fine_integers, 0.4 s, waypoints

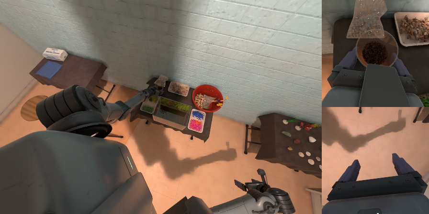R 533 -377 223, 7 2 -100, 89 -46 5, 94. L 456 551 27, 65 29 -71, 42 -91 0, 94. Base. Camera 188 48 997, 18 31 -93, 86 -51 0
53307,-37744,22280,26661,16276,1078,9400,45578,55093,2677,-26975,-5935,-11223,9400,0,0,0

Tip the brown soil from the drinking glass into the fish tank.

53333,-37728,22279,26661,16276,1082,9400,45622,55134,2724,-26985,-5939,-11206,4430,1,2,2
